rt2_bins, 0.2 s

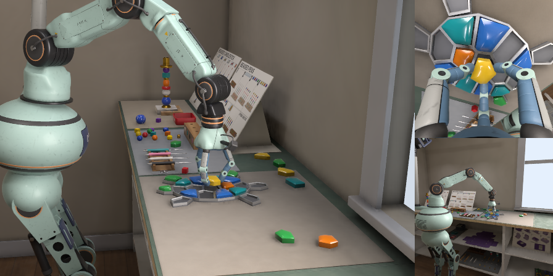R 431 -419 840, 0 1 -100, -100 6 0, 39, tips 0 -27 146, 24 14 146, -23 14 146. Base. Camera 112 -1889 1362, 20 94 -26, 98 -20 2

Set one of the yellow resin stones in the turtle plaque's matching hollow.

0 128 127 126 128 128 128 211 128 128 128 128 128 128 128 128 128 128 128 128
